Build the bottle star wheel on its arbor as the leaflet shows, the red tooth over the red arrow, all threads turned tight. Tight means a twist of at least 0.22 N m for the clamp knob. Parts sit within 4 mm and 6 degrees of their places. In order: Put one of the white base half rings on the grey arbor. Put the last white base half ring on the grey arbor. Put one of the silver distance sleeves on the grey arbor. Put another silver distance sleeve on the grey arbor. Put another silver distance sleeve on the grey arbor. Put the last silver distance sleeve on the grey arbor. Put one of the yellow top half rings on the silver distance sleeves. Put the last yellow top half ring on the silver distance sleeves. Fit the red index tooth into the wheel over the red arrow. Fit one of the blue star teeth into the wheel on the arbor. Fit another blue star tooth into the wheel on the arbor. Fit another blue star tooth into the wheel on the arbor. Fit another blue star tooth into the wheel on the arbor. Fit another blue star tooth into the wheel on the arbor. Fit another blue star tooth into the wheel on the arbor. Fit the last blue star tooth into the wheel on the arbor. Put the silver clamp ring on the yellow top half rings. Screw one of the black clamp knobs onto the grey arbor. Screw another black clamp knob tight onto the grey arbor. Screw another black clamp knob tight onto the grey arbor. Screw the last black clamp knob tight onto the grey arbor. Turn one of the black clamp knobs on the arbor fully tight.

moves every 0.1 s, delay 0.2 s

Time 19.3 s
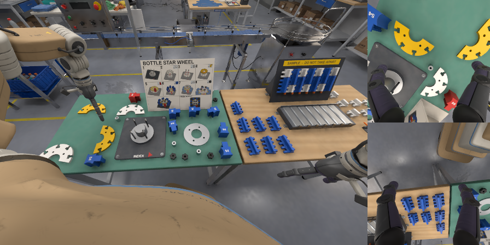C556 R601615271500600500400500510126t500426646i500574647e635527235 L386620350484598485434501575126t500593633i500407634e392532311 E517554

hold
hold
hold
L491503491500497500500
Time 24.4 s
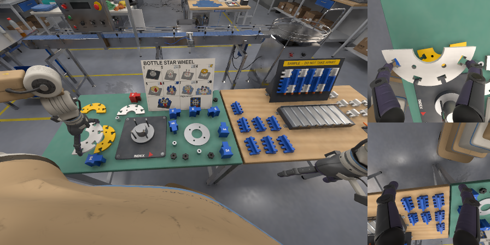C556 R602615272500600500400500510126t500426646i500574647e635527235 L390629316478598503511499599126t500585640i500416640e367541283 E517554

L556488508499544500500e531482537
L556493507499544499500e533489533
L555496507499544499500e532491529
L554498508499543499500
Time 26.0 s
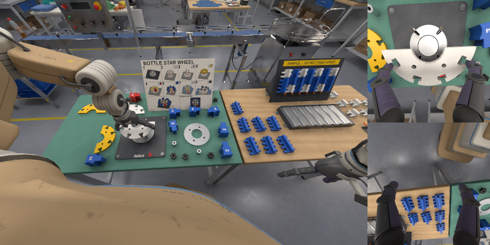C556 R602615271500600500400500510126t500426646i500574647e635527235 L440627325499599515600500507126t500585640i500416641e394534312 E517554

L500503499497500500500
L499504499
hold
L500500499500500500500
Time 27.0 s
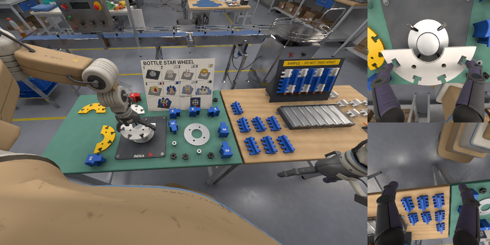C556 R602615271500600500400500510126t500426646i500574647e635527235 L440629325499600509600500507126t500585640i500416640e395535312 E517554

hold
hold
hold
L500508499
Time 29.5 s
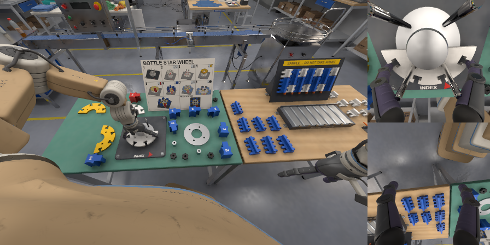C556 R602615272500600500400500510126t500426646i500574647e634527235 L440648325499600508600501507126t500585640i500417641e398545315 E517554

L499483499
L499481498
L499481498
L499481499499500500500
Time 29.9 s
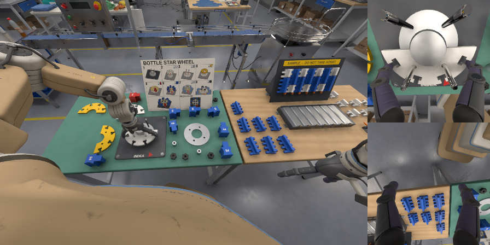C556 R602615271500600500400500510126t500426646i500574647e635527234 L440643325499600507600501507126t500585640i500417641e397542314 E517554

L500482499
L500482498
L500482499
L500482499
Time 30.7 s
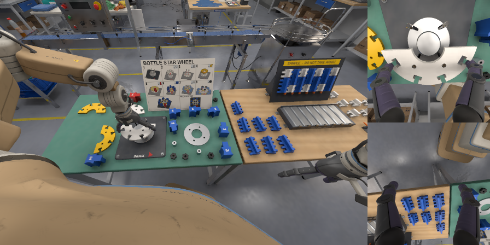C556 R602615271500600500400500510126t500426646i500574647e635527234 L440629325499600506600500507126t500585640i500417641e394535312 E517554

hold
L500499499
hold
L500500499499500500500
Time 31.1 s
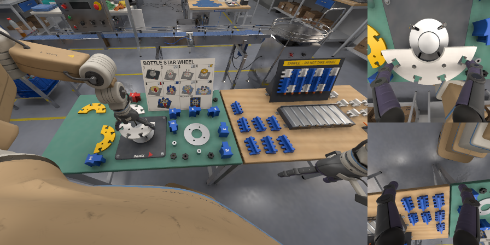C556 R602615271500600500400500510126t500426646i500574647e635527235 L440627325499600506600500507126t500585640i500417641e394533312 E517554

L501502500498500500500
L500503500
L500504499
hold
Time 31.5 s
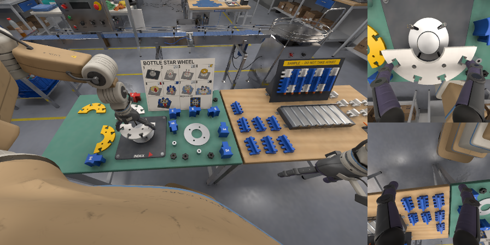C556 R602615271500600500400500510126t500426646i500574647e635527235 L440628325499600504600501507126t500585640i500417641e395534312 E517554

hold
hold
L499509499
L499520499
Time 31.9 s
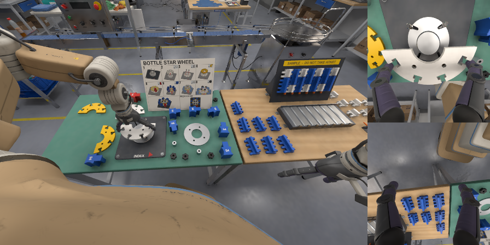C556 R602615271500600500400500510126t500426646i500574647e635527235 L440629325499600504600501507126t500585640i500417641e395535313 E517554

L499525499
L500525498
L500525498e509512504
L500523498e508512503
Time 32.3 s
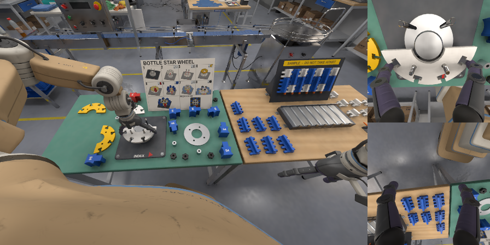C556 R602615271500600500400500510126t500426646i500574647e635527235 L440638325499600504600501507126t500585640i500417641e396539313 E517554

L500517498
L500511498
hold
L499502498
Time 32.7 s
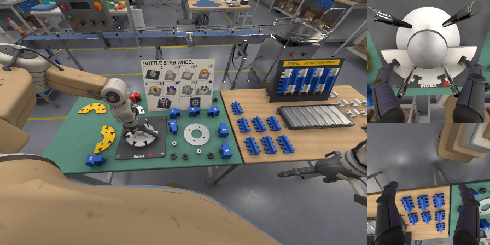C556 R602615271500600500400500510126t500426646i500574647e635527234 L440648325499600504600501507126t500585640i500417641e399545314 E517554

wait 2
L499500499
L499499499
L499500499
L499502499
hold
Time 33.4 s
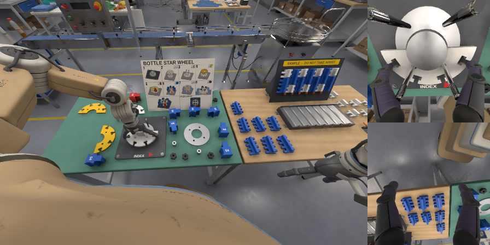C556 R602615272500600500400500510126t500426646i500574647e635527235 L440648325499600504600501507126t500584640i500416640e399545315 E517554

L499502499
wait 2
L499495499
L499488499
L499484499
L500481498499500500500
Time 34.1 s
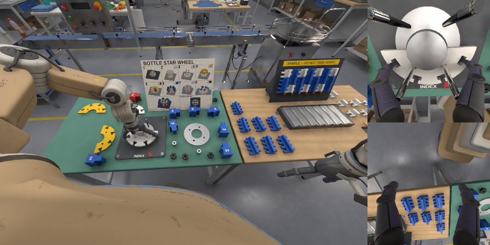C556 R602615272500600500400500510126t500426646i500574647e635527235 L440648326499600505600501507126t500584640i500416640e398545315 E517554

L500481499
L500482499
L500481499
L500482499
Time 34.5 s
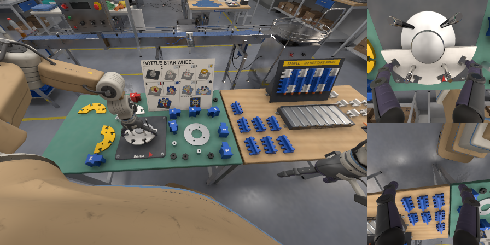C556 R602615271500600500400500510126t500426646i500574647e635527235 L440641325499600504600501507126t500584640i500417641e397541314 E517554

L500482499
L500482499
L499483499
L499484499
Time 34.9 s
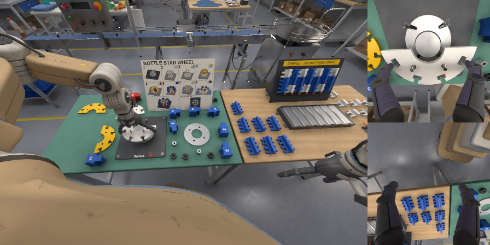C556 R602615271500600500400500510126t500426646i500574647e635527235 L440633325499600504600501507126t500584640i500416641e396537313 E517554

L500489499
hold
hold
hold
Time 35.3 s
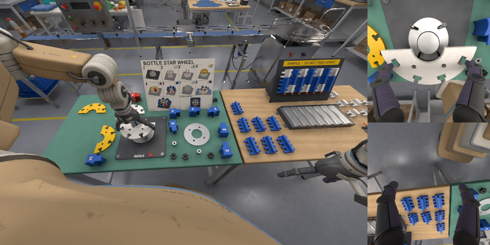C556 R602615271500600500400500510126t500426646i500574647e635527235 L440627325499600504600501507126t500584640i500417641e395534312 E517554

L499501499
L499502499
L500503499
L500503499
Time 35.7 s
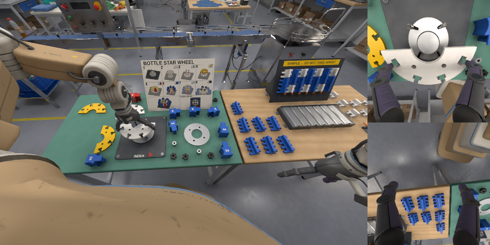C556 R602615271500600500400500510126t500426646i500574647e635527235 L440628325499600503600501507126t500584640i500417641e395534312 E517554

hold
hold
hold
L500509499
L500520499
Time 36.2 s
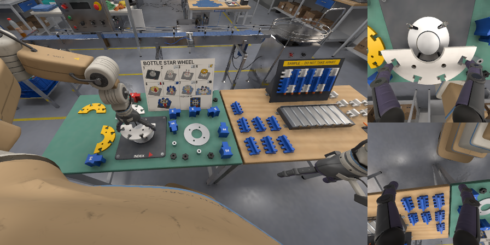C556 R602615271500600500400500510126t500426646i500574647e635527235 L440630325499600503600501507126t500584640i500417641e395535313 E517554

L499525498e508513504
L499526498
L500526499
L500524499
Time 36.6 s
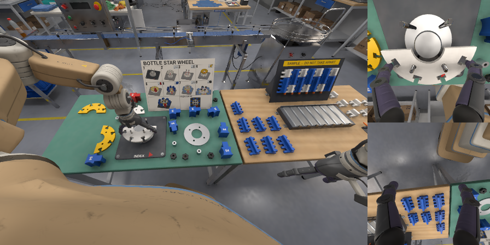C556 R602615271500600500400500510126t500426646i500574647e635527235 L440637325499600503600501507126t500584640i500417641e397539314 E517554

L500517498
L500510498
L499504498
hold
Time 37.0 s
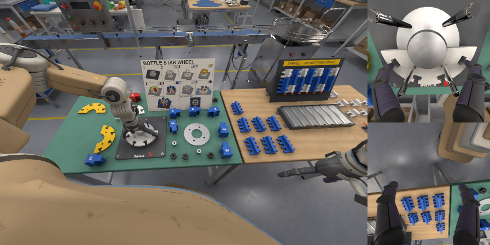C556 R602615271500600500400500510126t500426646i500574647e635527235 L440647325499600503600501507126t500584640i500416640e399545314 E517554

hold
L499503498t500494503i500513506
Lt500498501i500504502
Lt500501499i500499499
Lt500503498i500497498
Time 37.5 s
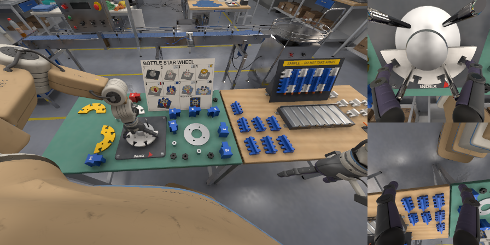C556 R602615272500600500400500510126t500426646i500574647e635527235 L440648326499600504600501507126t500584640i500416640e399546315 E517554

Lt500505496i500495496
Lt500510493i500491494
Lt500510492i500490493
Lt500508493i500492494
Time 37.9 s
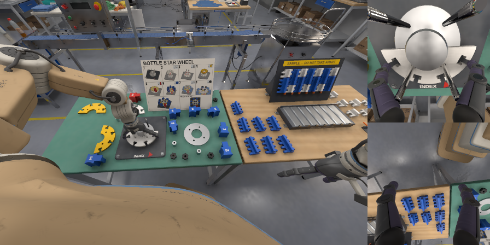C556 R602615272500600500400500510126t500426646i500574647e635527235 L440648325499600504600501507126t500588638i500412638e399546315 E517554

L499499499i500495496
L499491499
L499482499t500497502i500502502
L499477499t500494504i500508505
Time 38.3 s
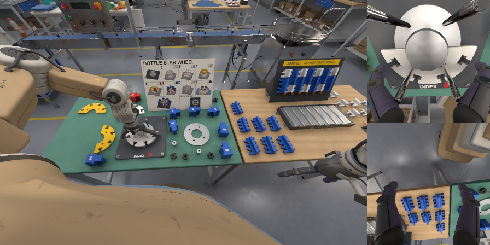C556 R602615272500600500400500510126t500426646i500574647e635527235 L440648325499600504600501507126t500598629i500406633e399546315 E517554

L500476499t500493505i500510506
L499475500t500501499i500501500
L497475503t500500501i500499499
L492474513502499501500i500497498
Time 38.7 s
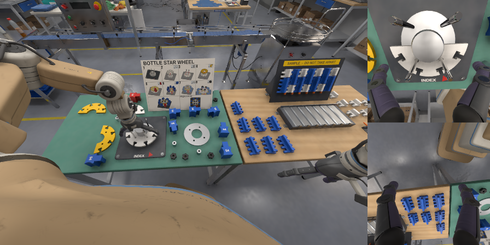C556 R602615271500600500400500510126t500426646i500574647e635527235 L440640325499600504600500507126t500593632i500411637e397541314 E517554

L486475525504499501500i500497499
L479482538505499500500i500497498e492488494
L473492548507499500500
L471505551508499500500
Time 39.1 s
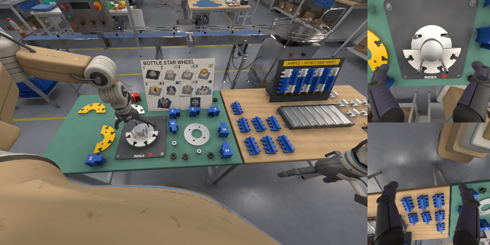C556 R602615271500600500400500510126t500426646i500574647e635527235 L437629331499600507600501508126t500593633i500410636e393535312 E517554

L471516550508499501500
L472525549509499501500
L473530548509499501500
L474532545509499501500
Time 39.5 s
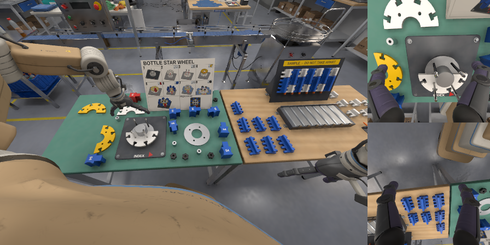C556 R602615271500600500400500510126t500426646i500574647e635527235 L424632356498598517600500509126t500593633i500407634e392537311 E517554

L476532542509500501500
L481526533507500500500
L487516522505500500500
L493508511504500500500
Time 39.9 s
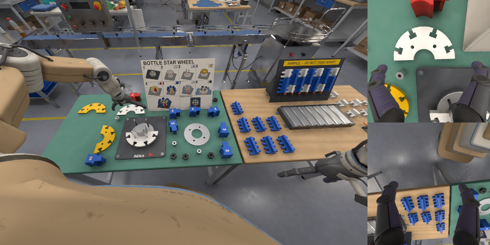C556 R602615271500600500400500510126t500426646i500574647e635527234 L414644373497596526599500510126t500593633i500407634e397545313 E517554

hold
L501500499
hold
L500499499
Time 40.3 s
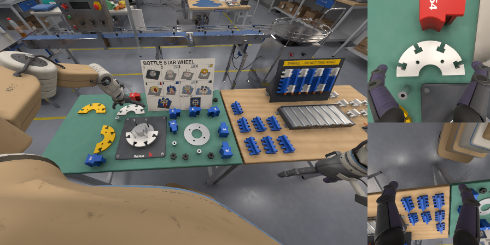C556 R602615271500600500400500510126t500426646i500574647e635527234 L410649379497595530599500510126t500593633i500407634e399549314 E517554

L500500499
L501506499
L502512498501500501500
L502513498
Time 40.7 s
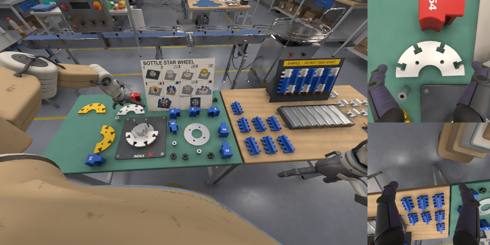C556 R602615271500600500400500510126t500426646i500574647e635527234 L410650379497595531599500511126t500593633i500407634e400550314 E517554

L500512499t500495504i500506505
L500507499t500489508i500513509
L500503499t500489508
Lt500493505i500506504
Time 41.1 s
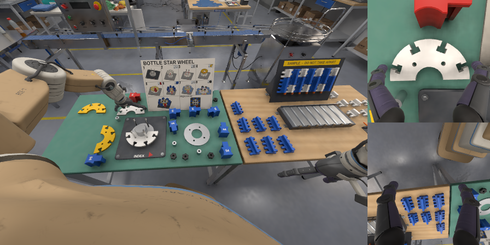C556 R602615271500600500400500510126t500426646i500574647e635527234 L410655379496595531599500511126t500592634i500408635e402554315 E517554

Lt500499500i500505502
Lt500497501i500511504
Lt500493502i500516506
hold
Lt500491504i500514506
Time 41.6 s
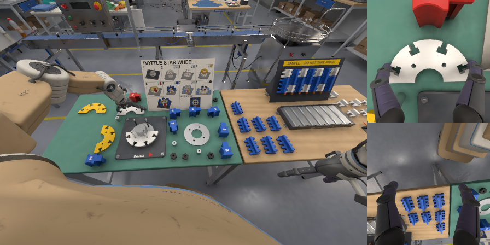C556 R602615271500600500400500510126t500426646i500574647e635527235 L410656380496595532599500510126t500587638i500415640e403555315 E517554

Lt500491505
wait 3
L500492498
L500483498
L500477499
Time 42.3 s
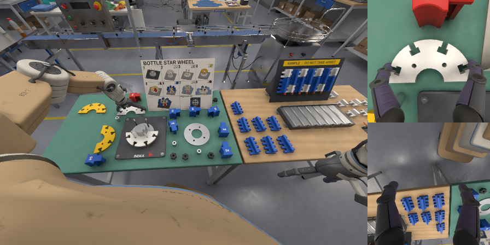C556 R602615271500600500400500510126t500426646i500574647e635527235 L410656380496595532599500510126t500586639i500416640e403554315 E517554

L500476498
L500476498
L500477498
L502478496
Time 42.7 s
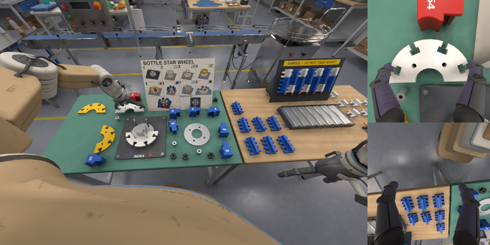C556 R602615271500600500400500510126t500426646i500574647e635527234 L411648379496595532599500510126t500586639i500417640e399549314 E517554

L505477493
L512476484
L520474473
Re499499502 L525472465e490481494
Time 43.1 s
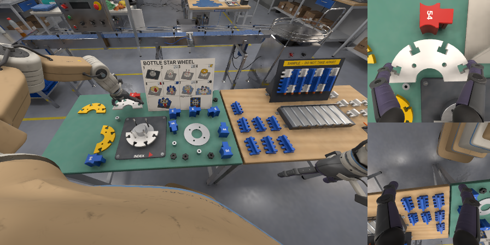C556 R602615271500600500400500510126t500426646i500574647e635527234 L411639378496595532599500510126t500586639i500417640e395543313 E517554

L528471461499501500500
L531476458
L533482456499501500500
L533490456499501500500
